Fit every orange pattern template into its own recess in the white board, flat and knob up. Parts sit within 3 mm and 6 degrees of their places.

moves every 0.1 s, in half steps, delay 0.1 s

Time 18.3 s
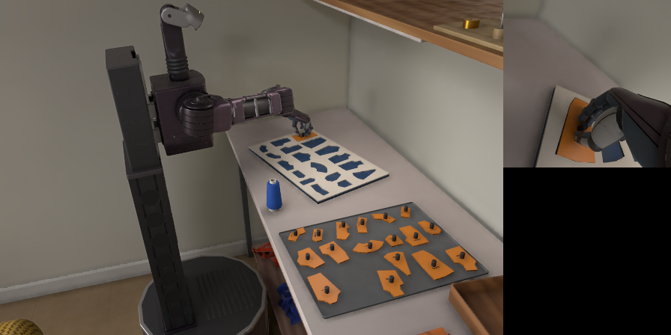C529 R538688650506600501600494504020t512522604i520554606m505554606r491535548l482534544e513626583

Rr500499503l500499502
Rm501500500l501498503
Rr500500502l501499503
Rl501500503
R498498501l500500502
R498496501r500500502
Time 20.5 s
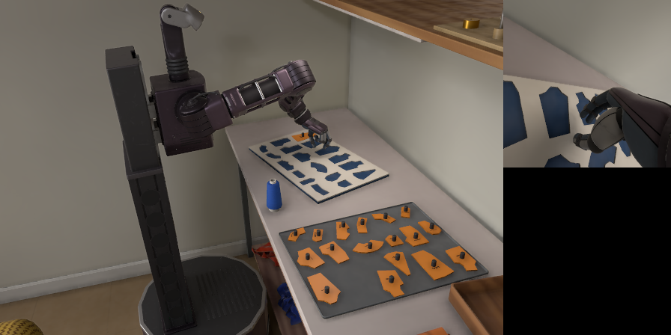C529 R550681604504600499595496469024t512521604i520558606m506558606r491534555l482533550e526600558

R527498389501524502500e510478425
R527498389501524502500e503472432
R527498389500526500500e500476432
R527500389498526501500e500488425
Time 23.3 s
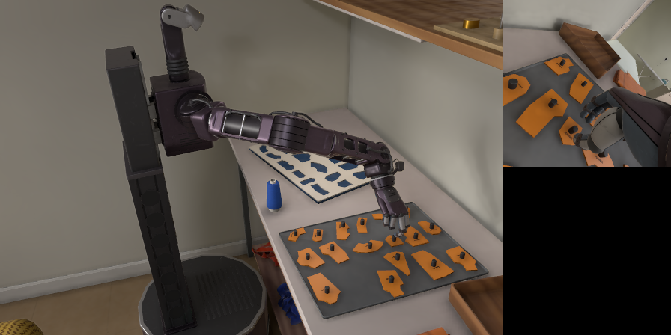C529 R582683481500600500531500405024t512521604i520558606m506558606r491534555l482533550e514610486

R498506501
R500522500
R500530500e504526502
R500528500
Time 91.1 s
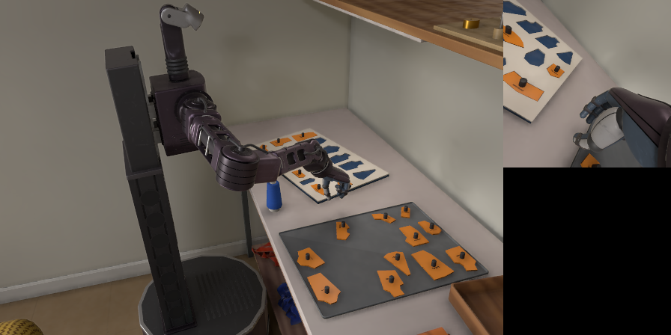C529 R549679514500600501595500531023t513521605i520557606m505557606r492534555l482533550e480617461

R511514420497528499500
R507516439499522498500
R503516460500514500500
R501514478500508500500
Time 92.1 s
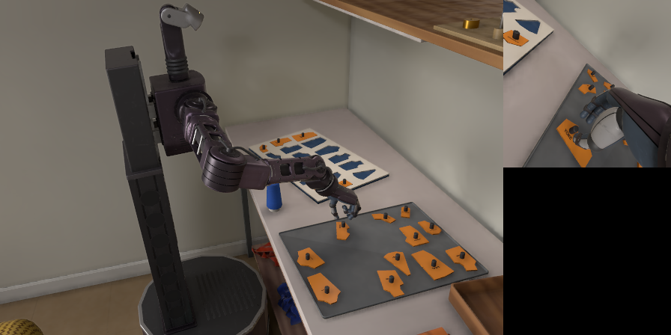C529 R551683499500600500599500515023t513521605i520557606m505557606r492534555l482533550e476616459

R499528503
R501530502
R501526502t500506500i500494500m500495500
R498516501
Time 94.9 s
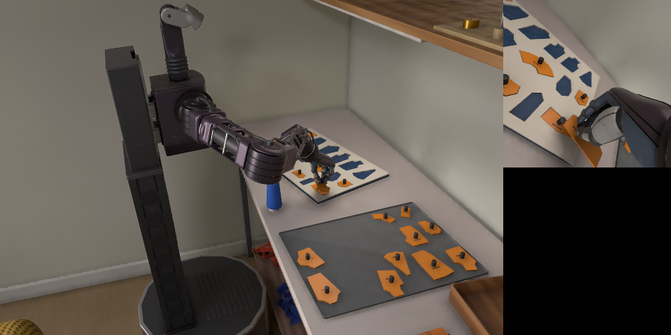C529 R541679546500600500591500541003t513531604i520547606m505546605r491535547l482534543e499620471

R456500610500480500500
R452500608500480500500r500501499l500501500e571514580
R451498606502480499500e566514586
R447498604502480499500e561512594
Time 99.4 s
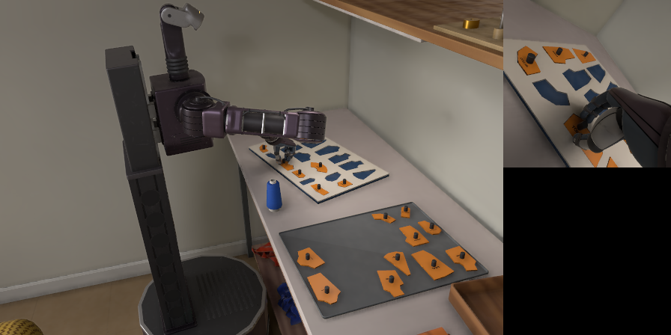C529 R515688597500600500573500569024t513521605i520558606m505558605r492534554l482533549e530624524

R500484500r500500501l500500501e501482502
R504470495500502500500e502462499
R510462489500506500500e503444493
R525468475500514500500e499456475
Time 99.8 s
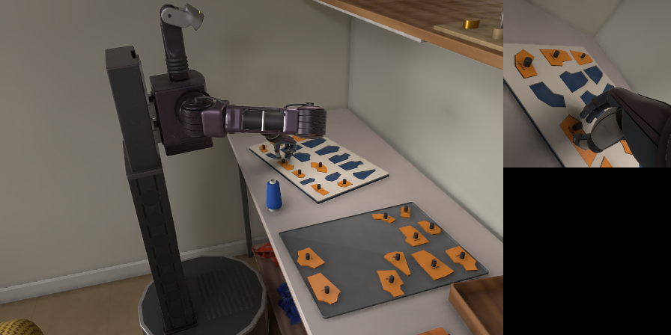C529 R516684596500600500573500568024t513521605i520558606m505558605r492534555l482533550e531621524

R541482460500520500500e491474456
R556494439500530500500e485490431
R566498421499536498500e480490418
R568500408499540498500
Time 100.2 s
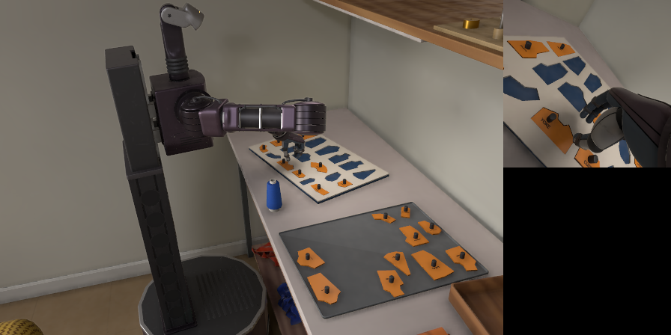C529 R524681587500600500583500556024t513521605i520558606m505558605r492534556l482533550e529614516

R565498403499540498500
R557500399500540500500
R551498393500540500500
R543500391500540500500e448496420
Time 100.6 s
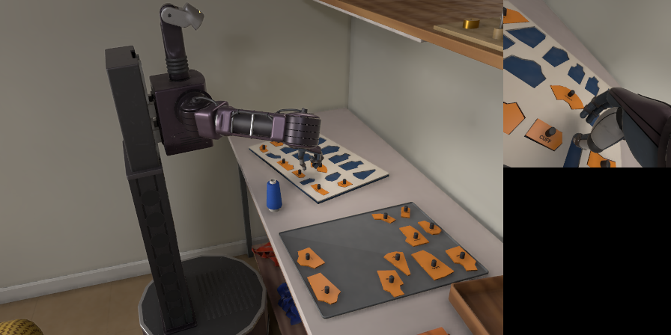C529 R537681567500600500595500531024t513521605i520558606m505558605r492534556l482533550e523614498

R536500388497540499500e444498422
R529500388497540499500e439502425
R521498386499540498500e432510429
R512498384500540500500
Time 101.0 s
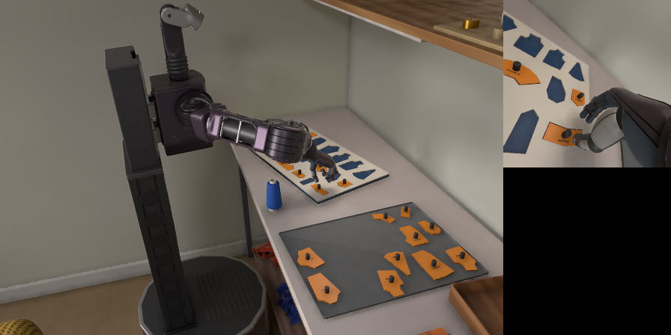C529 R544681545500600500600500505024t513521605i520558606m505558605r492534556l482533550e512614482

R506498381500540500500
R499500381498540501500
R491500383497540499500
R482500384497540499500
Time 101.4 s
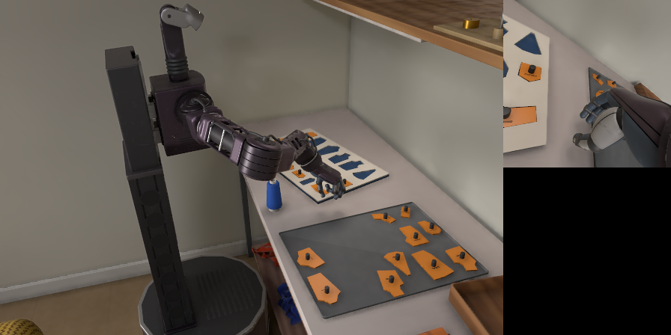C529 R545681521500600500597501477024t513521605i520558606m505558605r492534556l482533550e496616469

R476500385500540500500
R468500388500540500500
R462500390500540500500
R454500392498538501500
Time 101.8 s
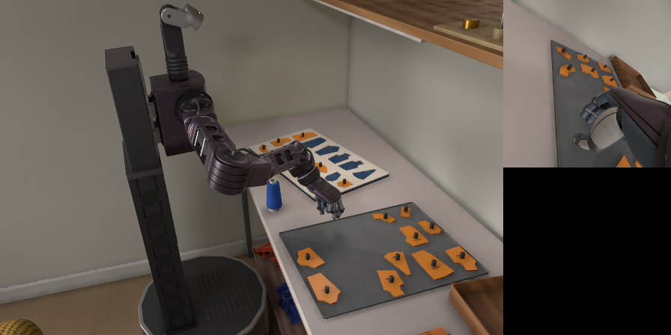C529 R540681498500600501588501452024t513521605i520558606m505558605r492534556l482533550e478619460

R448498394498538501500
R442500404498536501500e417484488
R444502414499534498500e432468493
R450504432497528499500e448470497
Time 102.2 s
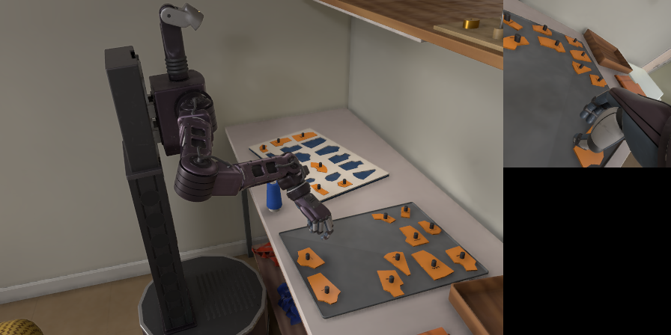C529 R529681478499600501573501431024t513521605i520558606m505558605r492534556l482533550e460619457

R461506449498522501500
R473506468500514500500
R483506480500508500500
R493504493
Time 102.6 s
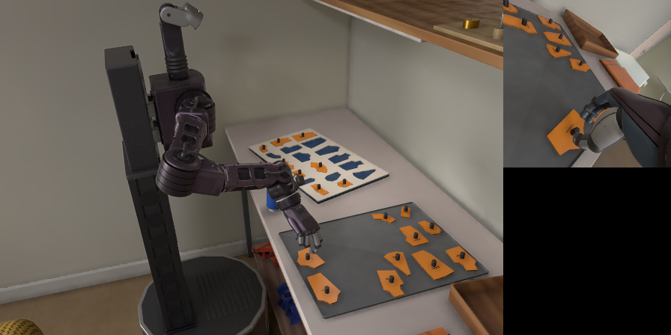C529 R522683468500600500563500422024t513521605i520558606m505558605r492534556l482533550e451615456

R499502498498502501500
hold
hold
R500500504
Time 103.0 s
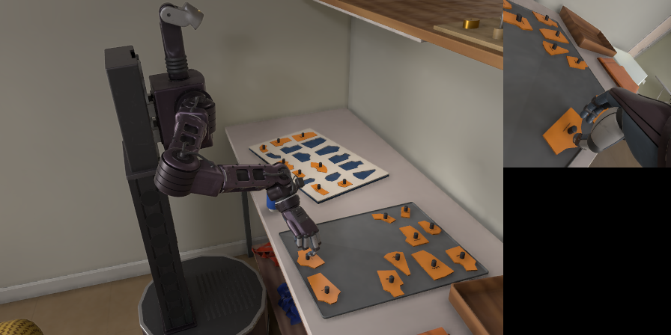C529 R522683467500600500562500421024t513521605i520558606m505558605r492534556l482533550e450615456

hold
R500508504
R501522502
R501530502
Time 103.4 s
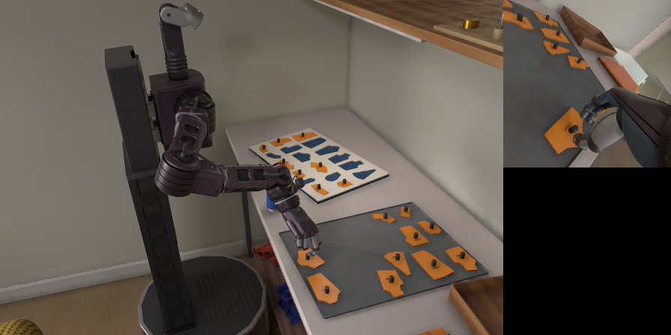C529 R522684467500600500562500421024t513521605i520558606m505558605r492534556l482533550e451615456

R501528502
R499520503t500505500i500493500m500495500
R499510503
R501504502t500505500i500493500m500495500
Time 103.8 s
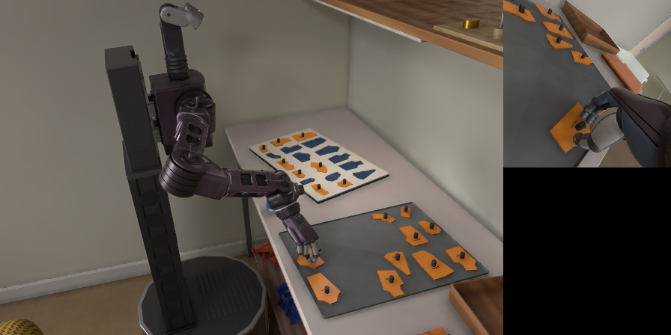C529 R522689467499600500562500421020t513523605i520555606m505556605r492534556l482533550e453615456

R501502502t500505500i500493499m500495500
Rt500505500i500493500m500495500
Rt500505500i500493500m500495500
Rt499500500i500496500m500494500
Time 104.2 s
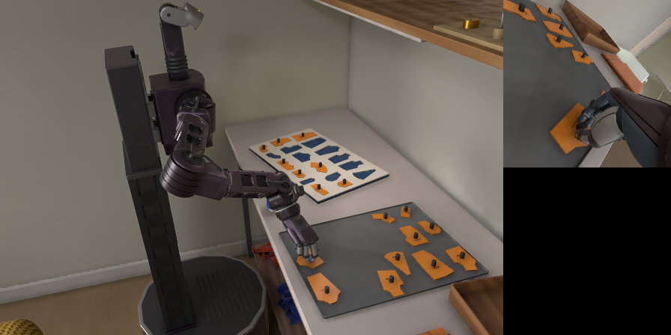C529 R522690467500600500562500421008t513528605i520547606m505550606r492534556l482533550e454615456

Ri500499499m500494500
Rm500494500
Rt501508498i499495499m500499499
R501494502t502511497i499493498r500500498l501500498
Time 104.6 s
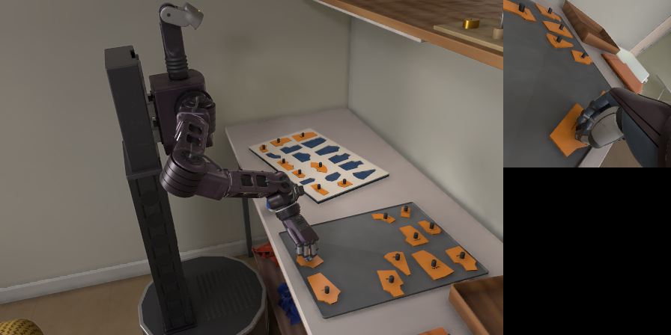C529 R522690467500600500562500421006t512526605i520546606m506544606r492534556l482533550e454615456

R501484502t501509498i499494499
R500470504500498500500i498494498r500500497
R501454506500496500500t502508498m499497498l500500498
R507452515500490500500t503508498r500500498
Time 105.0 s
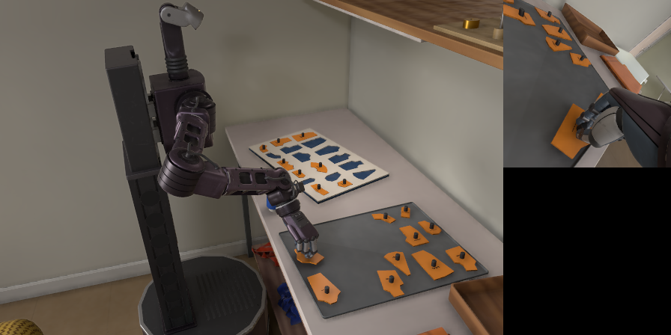C529 R522686468500600500562500422004t511529605i521544606m506546605r492534553l482533548e453615456

R513460525500484500500i498494498r500500498l500500498
R519476538500476500500m500498499r500500498l500501498
R523488549500468500500
R525496555500462500500
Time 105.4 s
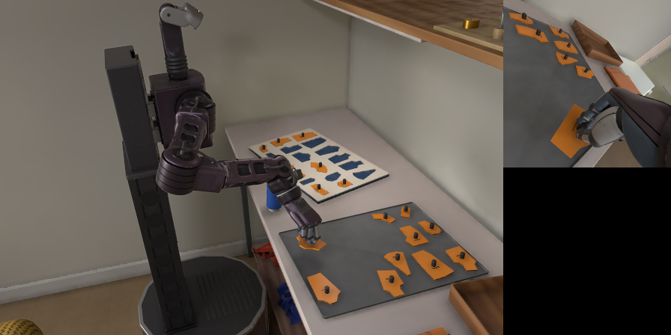C529 R525679473500600500572500430004t511529605i520545606m505545605r492534551l482534545e451614456

R527500559500458500500t503508498r500501499e524508501
R527500563500458500500
R526500564502458499500
R524498565502458499500
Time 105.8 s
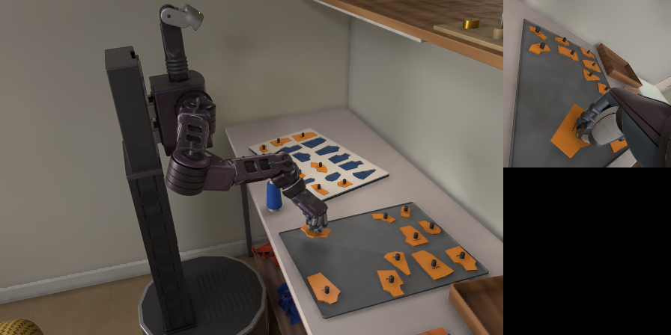C529 R530679484500600500588500453004t512529605i520545606m505545605r492535550l482534545e456615456

R522500566500458500500
R522500566500460500500
R521500567500460500500
R519498568502458499500
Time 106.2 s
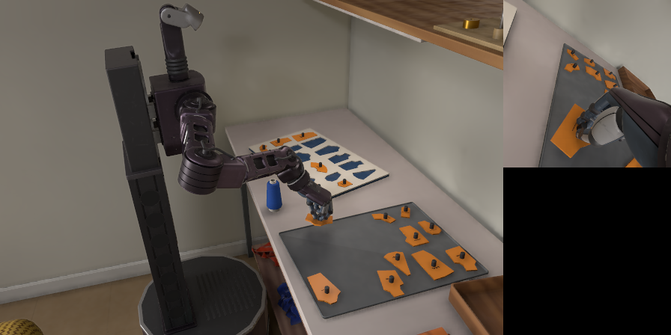C529 R534679497500600500598500479004t512529605i520545606m505545605r492535550l482534545e463615457

R517498569502458499500
R516500568500460500500t504508498i498493497m500499500
R515500569499460498500
R513500570500458500500
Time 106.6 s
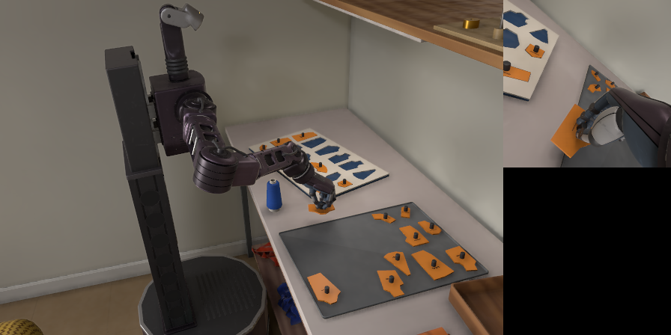C529 R538679510500600500600500507004t512529605i520545606m505546605r492535550l482534545e471616458

R511500571500458500500
R510498569500458500500
R510498569502458499500i498492497r500501499
R508498570502460499500
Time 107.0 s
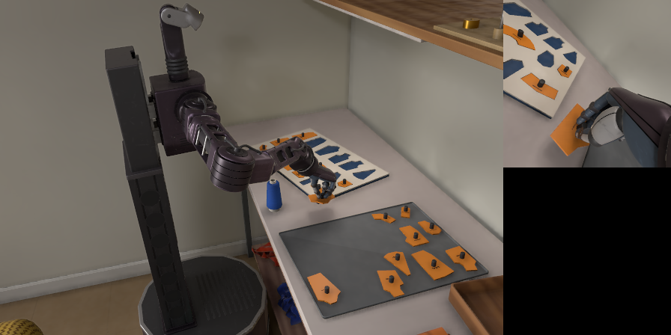C529 R540679523500600500594500535004t513529605i520545606m505545605r492535550l482534545e480617461

R506500570500460500500
R504500571500458500500
R504500571500458500500t502509498l500500499
R504498571500460500500i498491497m500498499r500500499e550504528
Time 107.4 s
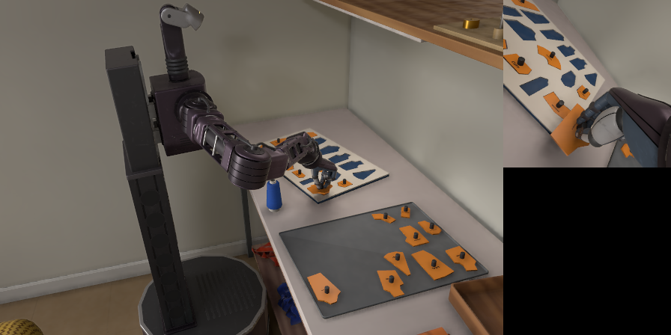C529 R541679537500600500580500560004t513529605i520545606m505545605r492536549l482534545e490619465

R501498570500460500500e550502530
R501498570500458500500e552496534
R498500569500458500500t503509497l500501500e548502536
R497500568502458499500e547500537
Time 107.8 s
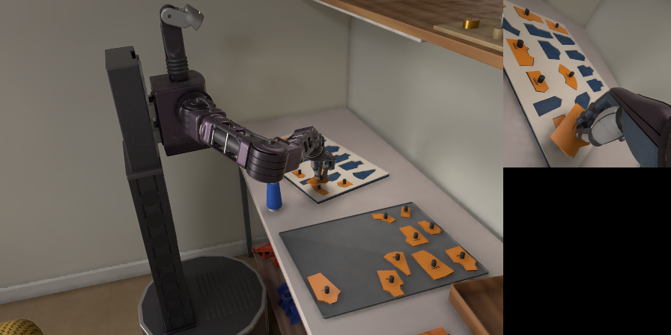C529 R542679550500600500560500580003t512529605i521544606m505545605r492536548l482534544e500620471

R495500567502460499500t503510497
R495498567500460500500r500500499l500500499
R495498567500458500500
R493500568500458500500
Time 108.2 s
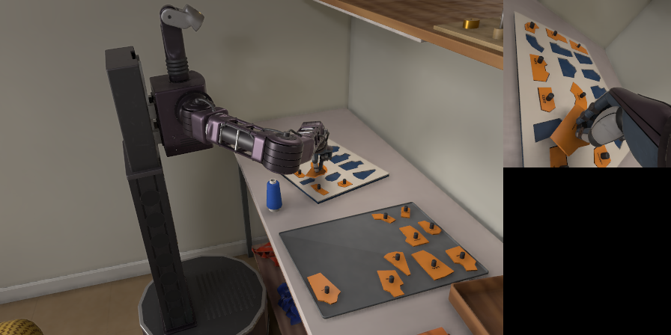C529 R541679563500600500536500593003t512529605i521544606m505545605r492536548l482535543e509620480

R492498566500458500500r500501499
R491498565500460500500i497491496
R490500563502460499500
R488500564502458499500
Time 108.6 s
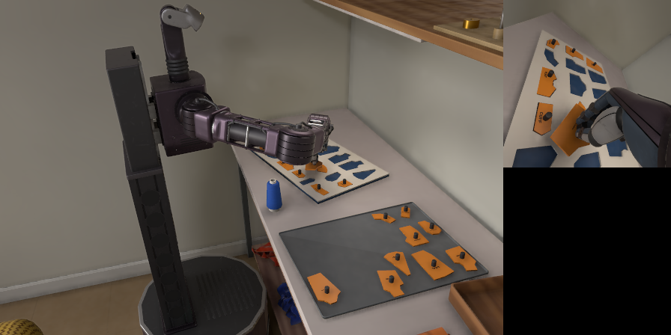C529 R540679576500600500508500600003t512529605i520544606m505545605r492536547l481535543e518620490

R490498563500458500500
R490498563500458500500
R489500561500460500500
R486500561502460499500
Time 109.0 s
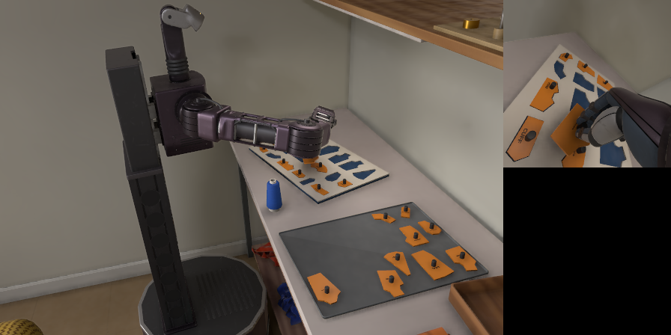C529 R538679589500600501480499598003t512529605i520544606m505545605r492536547l481535543e525623503

R485498559502460499500
R486500556500460500500e517506569
R486502553500462500500
R488508545499468498500
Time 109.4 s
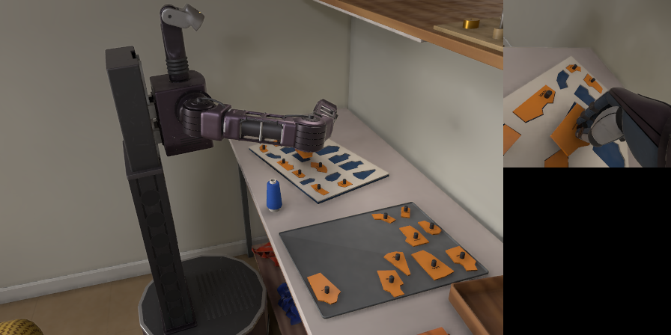C529 R536679600499600501454499589003t512529605i520544606m505545605r492536547l481535543e529625516

R490516537499474498500
R493518526500480500500
R494518518500488500500
R496512509502494499500
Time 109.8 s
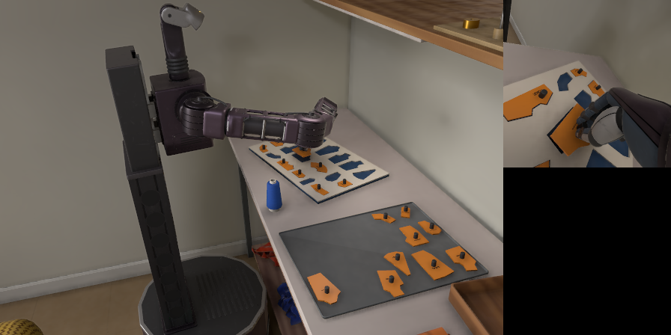C529 R534682606499600501439499579003t512529605i520544606m505545605r492536547l481535543e530628527

R496506505
hold
hold
hold
R497504502497508499500
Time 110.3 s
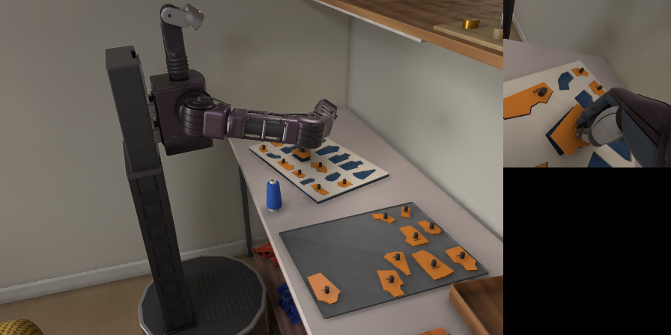C529 R534683607500600502438499578003t512529605i520544606m505545605r492536547l481535543e530629528

R497510502497514499500
R497514502500512500500
R497514502500506500500
R497512502
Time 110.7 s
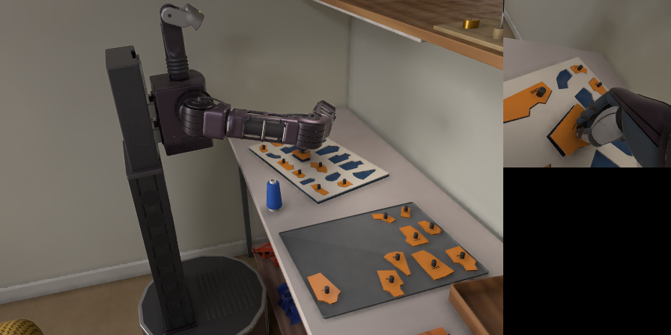C529 R534685607500600501443499582003t512529605i520544606m505545605r492536547l481535543e530630528

R497512502
R498510501
R498508501
hold
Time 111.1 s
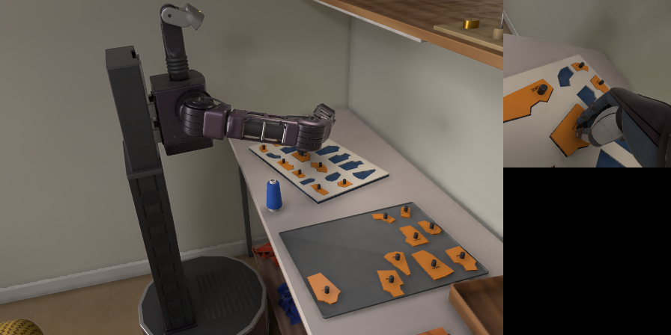C529 R534688608500600501444499583003t512529605i520544606m505545605r492536547l481535543e530631528

hold
R498500501
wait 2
Rt501505499i499495499m500499500
Rt501500500i500500501m500499500
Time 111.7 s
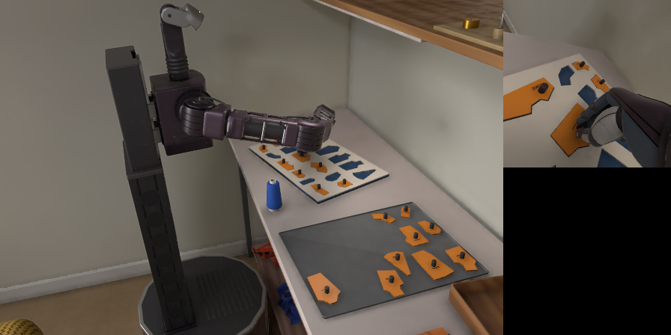C529 R534688607500600501444499583003t512529605i520544606m505545605r492536547l481535543e530632528

Rt500498500i500502500m500502500
Rt500496500i500506500m500505500
Rt500490500i500513499m500512500r500500501l500500501
Rt501490500i501516499m500512500r500497503l501498502
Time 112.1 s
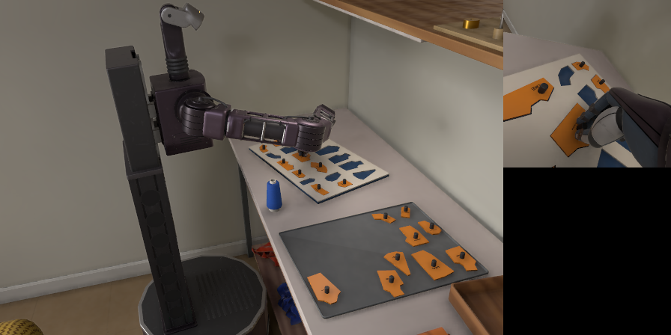C529 R534688608500600501444499583007t512526605i520545606m505547605r492536547l481535543e530632528

Rt501496500i500512499m500508500r500499504l501498504
Ri500506499m500503500r500498506l500499503
Rt500503499i499499499l500500502
Rr500499504l500501503
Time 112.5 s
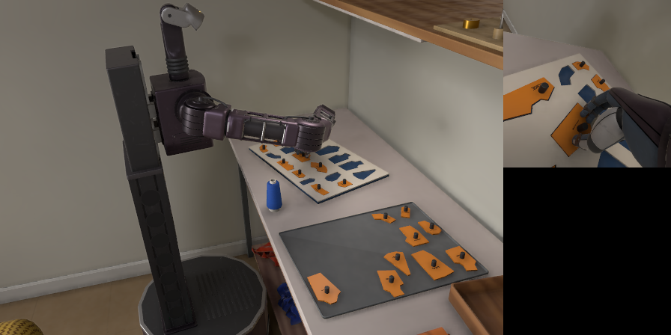C529 R534689607500600501444499583026t513520605i520560606m505558605r492534552l482533546e530632528

hold
R498498501l500500501
Rr500500501l500499502
R498496501
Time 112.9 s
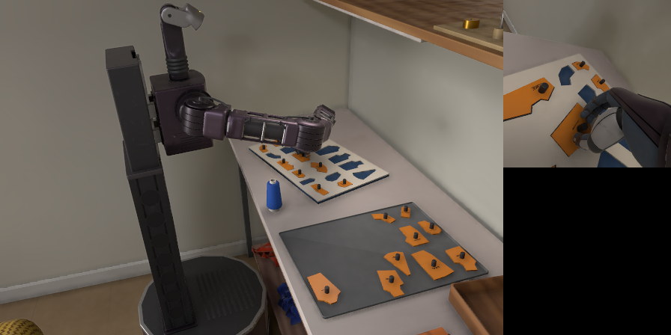C529 R534688607500600501444499583024t513521604i520558605m505558605r492534555l482534549e530632528

R498494501
R498490501
R496478498
R496462490500504500500e504472483
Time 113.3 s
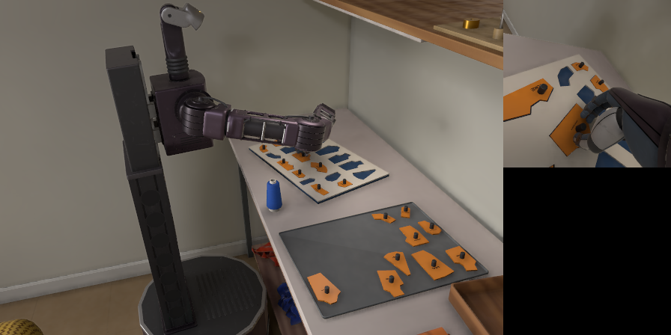C529 R534686607500600501444499583024t513521604i520558605m505558605r492534555l482533550e530631527

R496456474500510500500
R496468453500516500500
R497480427500524500500
R496490403500532500500
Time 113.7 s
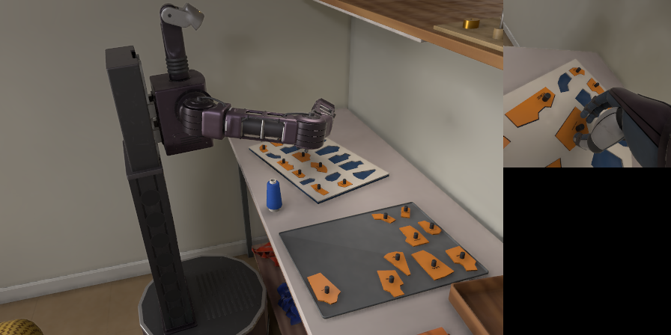C529 R533680601500600501450499587024t513521604i520558605m505558605r492534555l482533550e530626521

R497492389500538500500
R494494381498542501500e447478373
R494494381498542501500e437476379
R496496380498542501500
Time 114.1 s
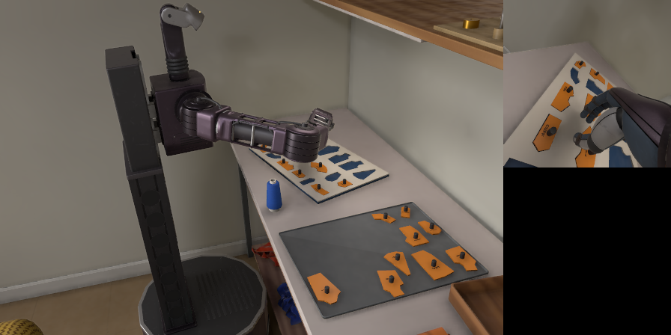C529 R533679576500600501478499598024t513521604i520558605m505558605r492534555l482533550e519622492

R496498380500540500500
R495498378500542500500
R496498380498542501500
R497498382498542501500
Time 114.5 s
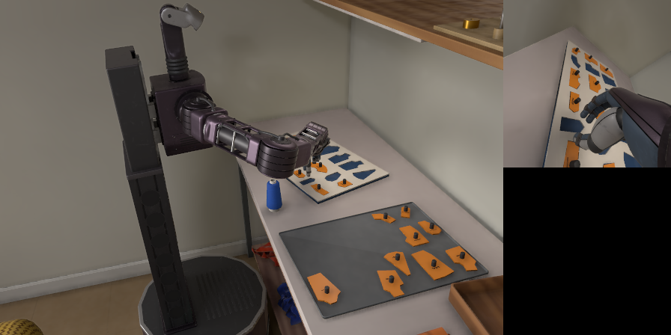C529 R532678555500600501503499600024t513521604i520558605m505558605r492534555l482533550e506620476

R497500382498540501500
R497500382498540501500
R498500379498542501500
R496502380498542501500
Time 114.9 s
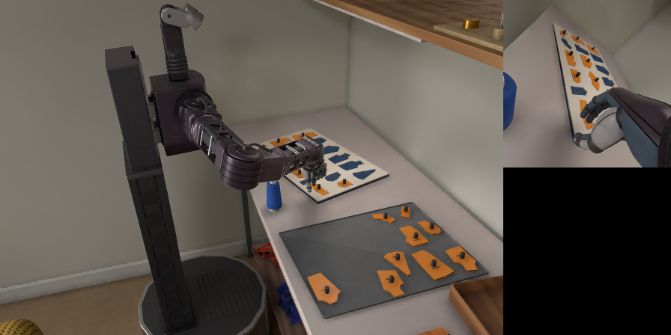C529 R532678531500600501531499595024t513521604i520558605m505558605r492534555l482533550e485618463

R496502380499542498500e403490473
R497502382497540499500e410494481
R497502382498540501500e421496486
R499502381500542500500e429494492
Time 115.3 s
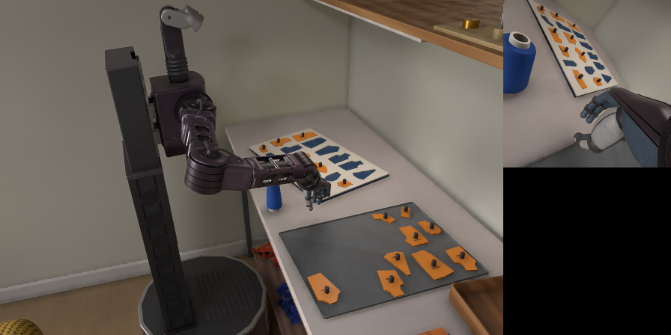C529 R531679507500600500556500583024t513521604i520558605m505558605r492534555l482533550e466616457

R498502379500542500500e436498495
R498504379498542501500
R499502381498542501500
R499504381498542501500
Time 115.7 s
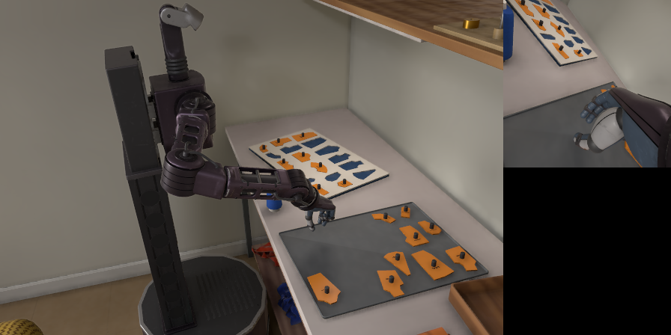C529 R531679483500600501577500563024t513521604i520558605m505558605r492534555l482533550e453615456

R497504382498540501500
R497504382498542501500
R498504383499540498500
R498504391499538498500
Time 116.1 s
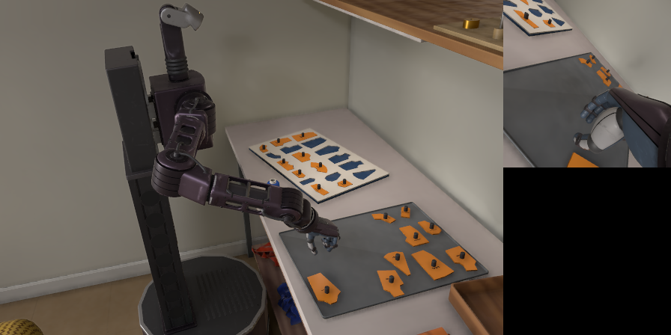C529 R530680459499600501592500539024t513521604i520558605m505558605r492534555l482533550e448615456

R499506404497534499500
R500508425498528501500
R500510448498520501500
R500510467498512501500
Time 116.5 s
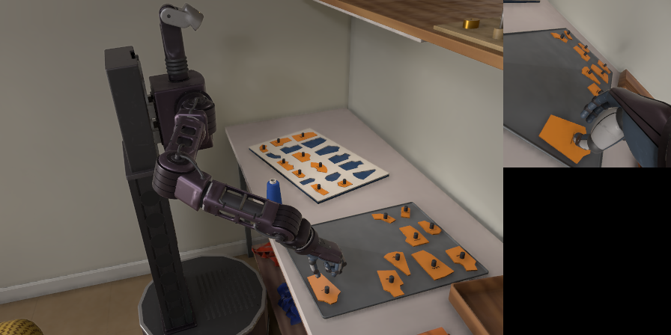C529 R530682441500600501598500519024t513521604i520558605m505558605r492534555l482533550e449616456

R501506483497506499500
hold
hold
R499498503500500500500
hold
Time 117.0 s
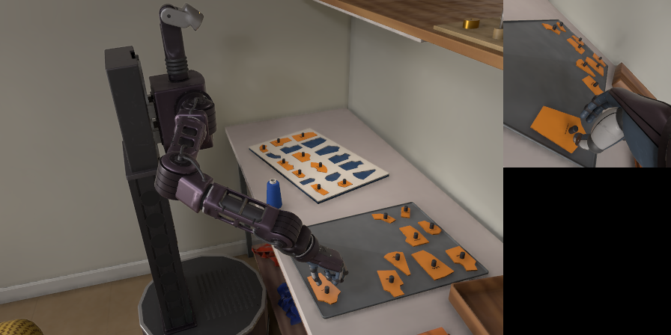C529 R530683437500600500599500514024t513521604i520558605m505558605r492534555l482533550e450617456

R499502503
R502516503
R502528503
R502530503
R499522503t500504501i500497501m500495500
